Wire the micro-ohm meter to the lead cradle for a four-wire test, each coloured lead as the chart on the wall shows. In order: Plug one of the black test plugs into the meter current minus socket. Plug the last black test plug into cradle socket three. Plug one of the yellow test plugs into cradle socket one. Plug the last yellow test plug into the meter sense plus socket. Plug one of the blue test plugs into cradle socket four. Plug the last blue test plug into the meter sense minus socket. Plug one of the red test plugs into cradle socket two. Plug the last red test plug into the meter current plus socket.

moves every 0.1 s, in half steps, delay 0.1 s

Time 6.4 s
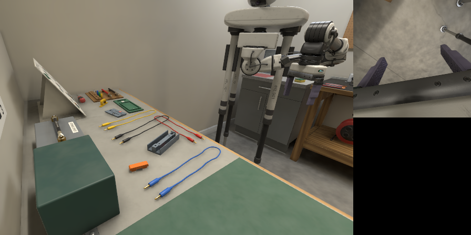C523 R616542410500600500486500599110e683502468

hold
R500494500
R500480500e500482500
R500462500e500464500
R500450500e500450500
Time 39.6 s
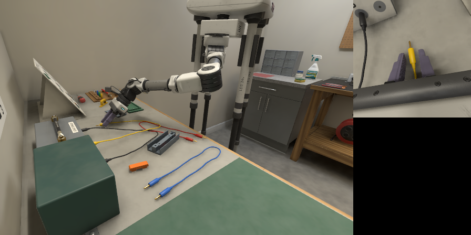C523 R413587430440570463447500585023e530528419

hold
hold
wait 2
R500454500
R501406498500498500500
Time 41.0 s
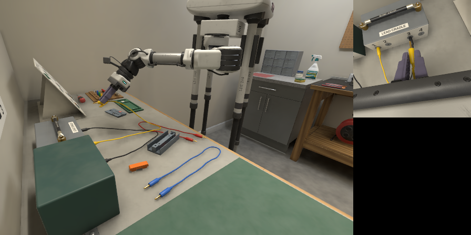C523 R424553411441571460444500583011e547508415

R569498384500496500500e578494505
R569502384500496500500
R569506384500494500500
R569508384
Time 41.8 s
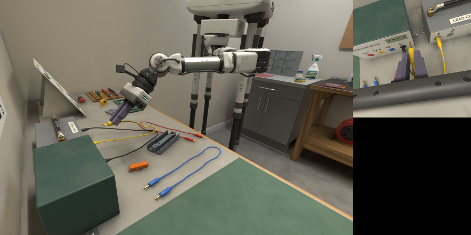C523 R453555365443570457439500580011e572509417

R561574413500496500500
R551590426500496500500
R530590445
R511574463
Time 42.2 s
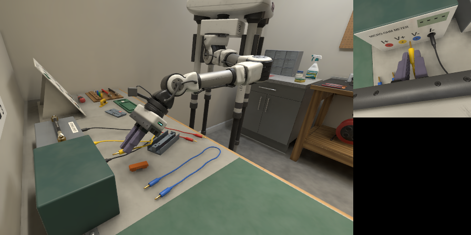C523 R465568347444571456438500578011e575518419

R498544480
R495516491
hold
hold
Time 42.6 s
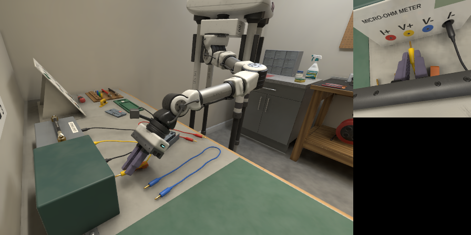C523 R466579342445571456437500578011e572523419

hold
hold
R489502494
R483504489500498500500
R480504487
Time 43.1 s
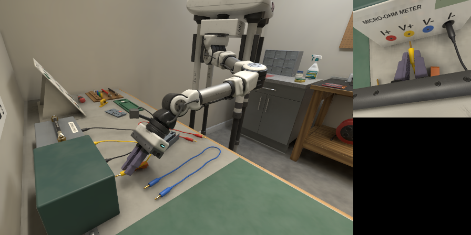C523 R466579341445571455437500578011e571523418

R484500488
R486498489
R487500490
hold
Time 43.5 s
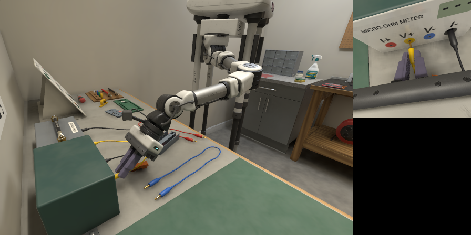C523 R462579339445571455437500577011e566524417

hold
hold
R489498491
R480498484
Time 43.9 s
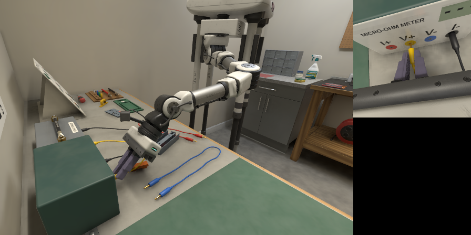C523 R461579338445571455436500577011e565524417

R475500480498500503500
R478500483495500506500
R481500485
hold
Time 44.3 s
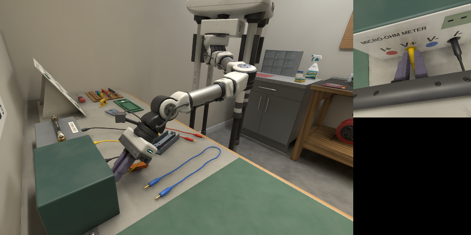C523 R458579336445570455437500577011e561524417

hold
R495500496497500500500
R503498502498500499500
R505498504
hold
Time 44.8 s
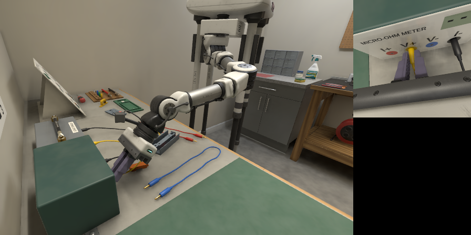C523 R458579336445571455436500577011e561524417

hold
R499498502502500501510
R498498499502500501514
hold
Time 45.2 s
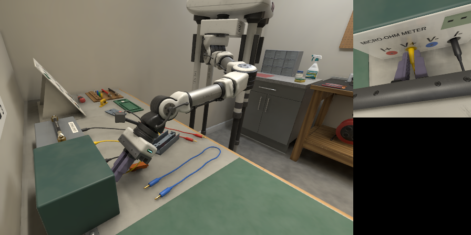C523 R458579336445570455436500577013e561524417

hold
hold
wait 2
R514466508500500500521
R532436518500498500500
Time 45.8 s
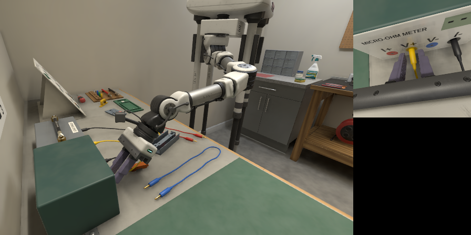C523 R458579336445570455436500577025e561524417

R563424524498494499500e575448508
R583444530500490500500e590456518
R601470531499488502500
R605488532499488502500
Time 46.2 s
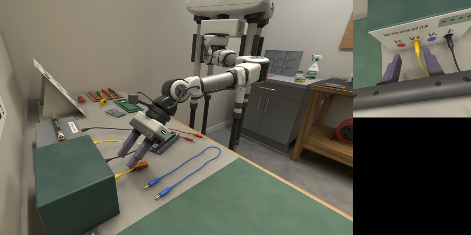C523 R469567340447570452433500575046e574516418

R597498528500490500500
R577500522500494500500
R546502513
hold
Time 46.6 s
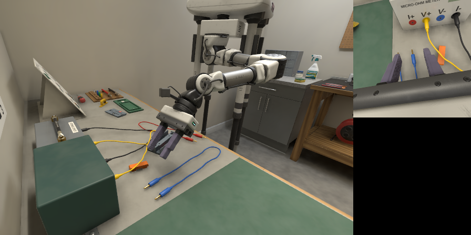C523 R488565346450569448428500570046e592515425

hold
hold
R495536493500500500481
R490572487
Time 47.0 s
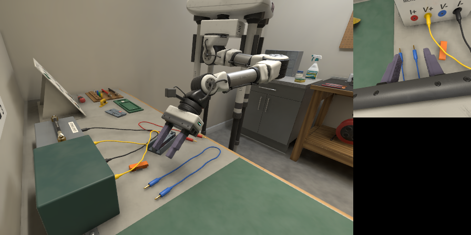C523 R490565347450569448428500570046e594515426

R482594481
R479586478
R479568481
R484548488500500500500
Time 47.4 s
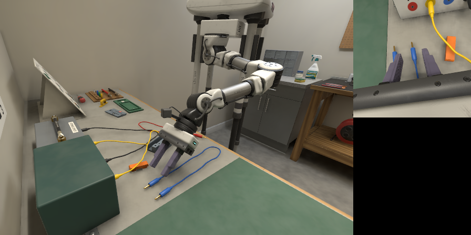C523 R487580343450569448429500570033e589524425

R492524494
R498508499
hold
hold
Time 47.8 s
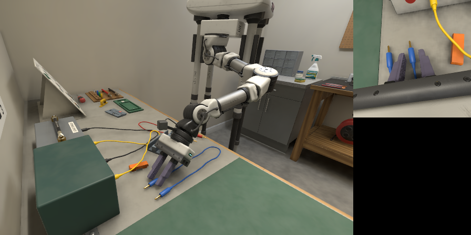C523 R485587342449569448429500570027e586528424

R500504500500500500492
hold
R501502498
hold
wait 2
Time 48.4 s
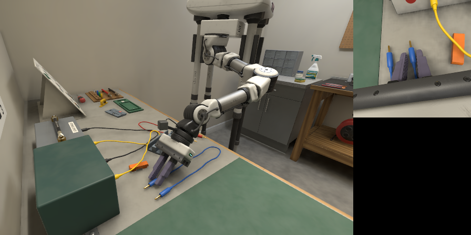C523 R485587342449569448429500570019e586528424

R498502499501500498481
hold
hold
hold
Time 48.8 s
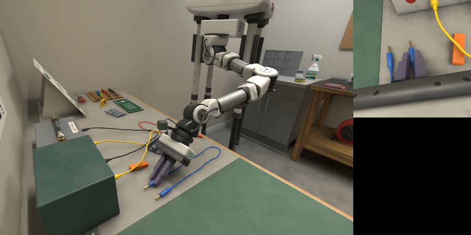C523 R485587341450569449429500570011e586527424

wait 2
R500456500e505470497
R499408502e514438496
R495370503500502500500
R484374518
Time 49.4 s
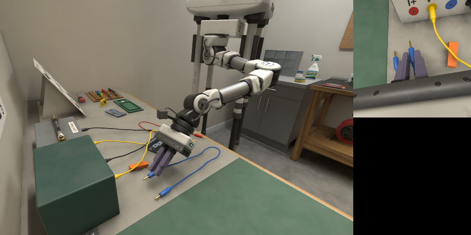C523 R485575342450570449429500570011e587522423

R455398541500504500500
R428430568500504500500
R408458585500504500500
R404474590500504500500
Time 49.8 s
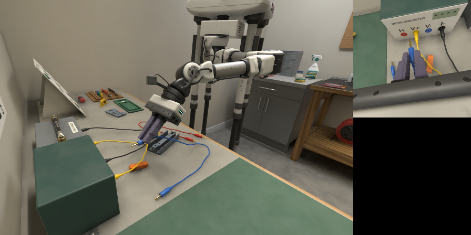C523 R475557351449570450430500572011e586510422

R401488593
R401494593499504502500
R400498595500504500500e434498481
R400502595500506500500e425498482
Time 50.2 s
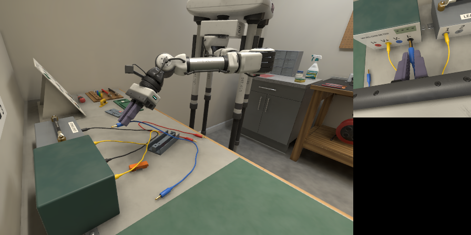C523 R455554370447569451432500573011e576509419

R402504596e417502483
R403510594502504501500e411512486
R403514594502504501500e408510491
R406522594500504500500
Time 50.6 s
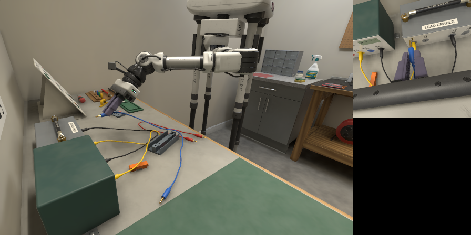C523 R435555388446569453434500575011e559509415

R409528594500504500500
R414542593500504500500
R425566586
R435582573499504502500
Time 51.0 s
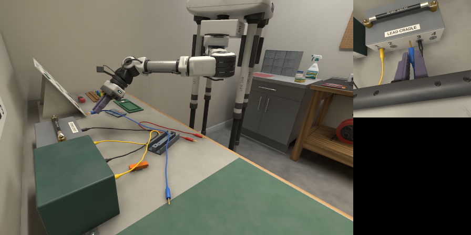C523 R417562407445569454436500577011e540514415

R449584546e441546517
R463570522500502500500
R479542504
R490516500
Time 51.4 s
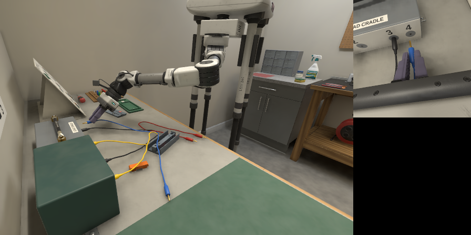C523 R407577415444569455437500578011e527522419

hold
hold
hold
hold
R492502494500498500500
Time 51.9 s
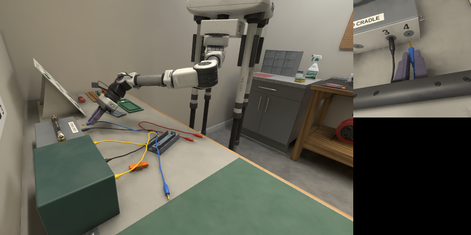C523 R407578415444569455437500578011e526524419

R484506488
R480506487
R484502488
R486498489
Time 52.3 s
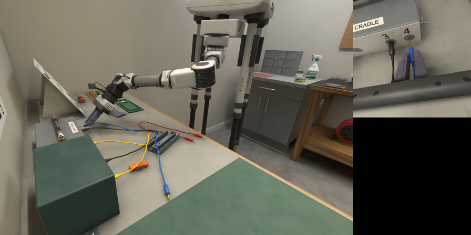C523 R404579413444569454437500577011e524524420

R487500490
R492500494
hold
hold
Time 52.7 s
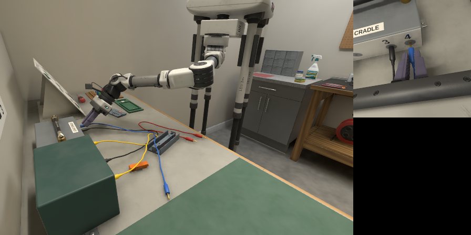C523 R402579411444569454437500577011e522524420

R489498491
R481500485
R475500480498500503500
R478500483496500505500
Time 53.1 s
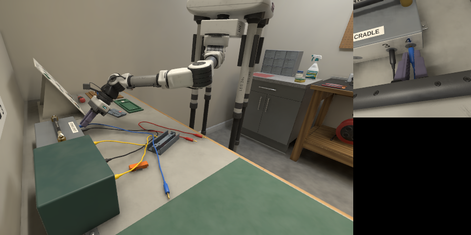C523 R400579410445570455437500577011e521524421

R481500485496500505500
hold
hold
R497500495499500502500
R504498501
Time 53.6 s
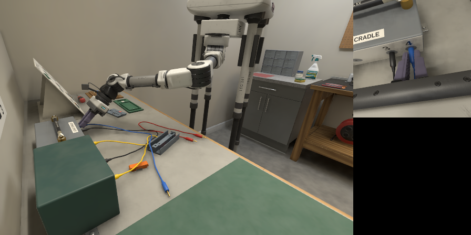C523 R399579409444569454437500577011e520524421

R505498504500500500500
hold
hold
R502498501500500500510
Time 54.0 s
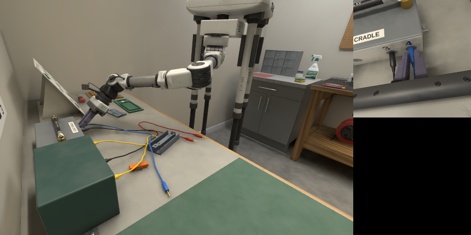C523 R399579409444569454437500577011e520524421

R500498500500500500514
hold
hold
R500500500
hold
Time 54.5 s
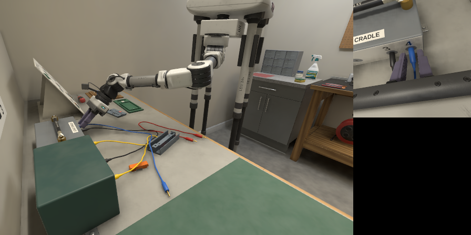C523 R399579409444569454437500577025e520524421

hold
R500500500
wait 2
R525464494500494500500e521474489
R552430485500488500521
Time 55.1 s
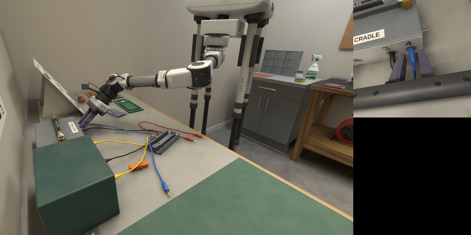C523 R399579409444569454437500577025e520524421

R583428459500476500500
R599458435500466500500
R609482420500458500500e565490485
R610490416500454500500e560490489
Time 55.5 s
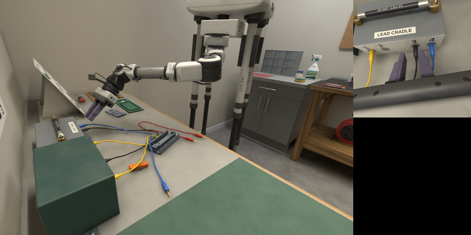C523 R414568402451569446426500567026e530518417

R612494415501450498500e555494492
R614496417501446498500e548498494
R613498418500444500500e544500496
R613498418500444500500e538498497
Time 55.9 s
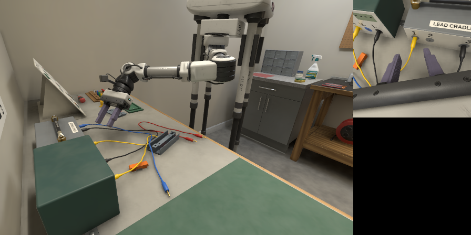C523 R436566386472569434408500539046e542517415

R611498417500446500500
R611498417501446498500
R613500418501448498500
R611498420498450499500
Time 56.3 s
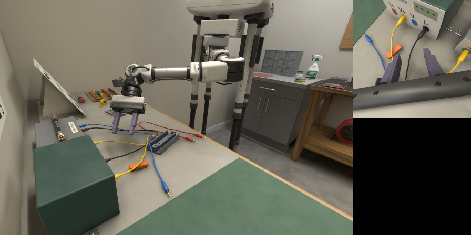C523 R459566369498570428400499502046e550517415

R611498420498454499500
R609498423500458500500
R594500432500466500500
R575502447500476500500
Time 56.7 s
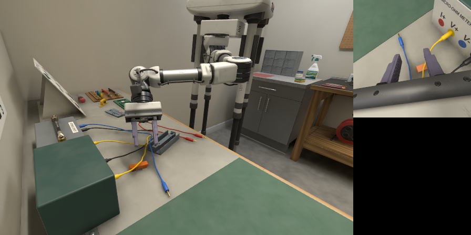C523 R481565354521570431405500470046e556518415

R541500471498488499500
hold
hold
R497500500500500500500
